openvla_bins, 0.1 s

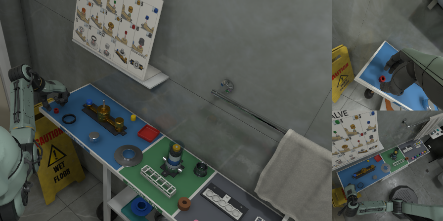R -496 -26 1406, -10 75 66, 65 -46 61, 40, tips 19 26 149, 31 86 150, 8 86 150, -13 49 80. Camera 988, 12 -76 -64

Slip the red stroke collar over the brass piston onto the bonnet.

128 128 128 128 128 128 90 128 128 128 128 128 128 128 128 128 128 128 128
